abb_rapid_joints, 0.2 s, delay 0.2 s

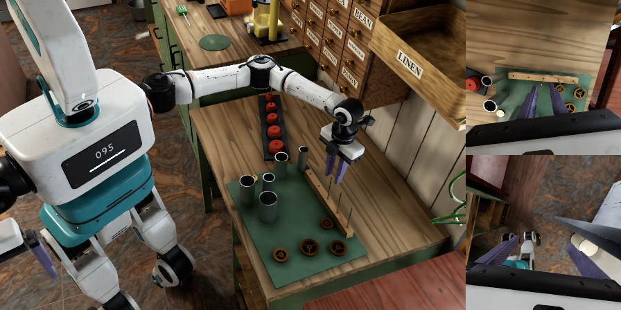R joints -2 123 34 117 -46 99 -125, 300 -310 397, -1 0 -100, -22 -97 0, 128. L joints 81 69 -79 72 -94 92 -100, 476 537 155, 0 1 -100, 98 -20 0, 30. Torso joints 315. Base. Camera 852 -265 1128, -49 48 -72, 71 70 -2
T_ROB_R: MoveAbsJ [-1.7,122.8,34.3,117.4,-45.7,98.8,-125.3], vmax, fine, tool0;
T_ROB_R: g_MoveTo 128.0;
T_ROB_L: MoveAbsJ [81.2,69.4,-78.6,71.5,-94.3,92.3,-99.8], vmax, fine, tool0;
T_ROB_L: g_MoveTo 29.8;
Set_torso [315.5];
Set_base [0.0,0.0,0.0];

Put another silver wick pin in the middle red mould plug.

T_ROB_L: MoveAbsJ [74.1,68.5,-80.1,69.9,-94.1,83.6,-100.4], vmax, fine, tool0;
Set_base [-0.2,0.0,0.0];
